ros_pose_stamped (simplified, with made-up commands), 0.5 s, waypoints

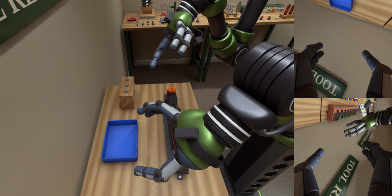R 471 78 468, 42 83 -36, -47 54 70, 98, tips 0 -58 145, 12 57 147, -12 57 147. L 526 278 398, 74 -35 -57, 12 91 -41, 99, tips 0 59 146, 12 -57 147, -12 -57 147. Base. Camera 513 455 684, 2 -72 -69, -100 1 -3
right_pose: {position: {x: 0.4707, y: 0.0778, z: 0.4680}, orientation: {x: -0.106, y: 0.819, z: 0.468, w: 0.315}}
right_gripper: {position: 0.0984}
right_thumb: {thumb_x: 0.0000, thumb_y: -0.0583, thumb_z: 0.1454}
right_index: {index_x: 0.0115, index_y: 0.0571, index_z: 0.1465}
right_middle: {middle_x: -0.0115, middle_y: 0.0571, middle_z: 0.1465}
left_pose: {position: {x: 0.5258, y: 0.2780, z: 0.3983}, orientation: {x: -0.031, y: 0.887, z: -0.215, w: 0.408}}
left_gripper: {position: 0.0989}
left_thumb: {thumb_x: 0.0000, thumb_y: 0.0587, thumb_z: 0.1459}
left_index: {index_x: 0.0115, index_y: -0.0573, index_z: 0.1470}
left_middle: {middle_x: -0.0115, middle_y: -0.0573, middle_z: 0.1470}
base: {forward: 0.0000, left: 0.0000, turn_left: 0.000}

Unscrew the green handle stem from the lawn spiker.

right_pose: {position: {x: 0.4500, y: 0.0808, z: 0.4118}, orientation: {x: -0.279, y: 0.846, z: 0.367, w: 0.267}}
right_gripper: {position: 0.0653}
right_thumb: {thumb_x: 0.0000, thumb_y: -0.0423, thumb_z: 0.1455}
right_index: {index_x: 0.0115, index_y: 0.0422, index_z: 0.1465}
right_middle: {middle_x: -0.0115, middle_y: 0.0422, middle_z: 0.1465}
left_pose: {position: {x: 0.5019, y: 0.2259, z: 0.3532}, orientation: {x: 0.142, y: 0.916, z: -0.198, w: 0.319}}
left_gripper: {position: 0.0709}
left_thumb: {thumb_x: 0.0000, thumb_y: 0.0464, thumb_z: 0.1459}
left_index: {index_x: 0.0115, index_y: -0.0452, index_z: 0.1469}
left_middle: {middle_x: -0.0115, middle_y: -0.0452, middle_z: 0.1469}
base: {forward: 0.0000, left: 0.0001, turn_left: 0.000}
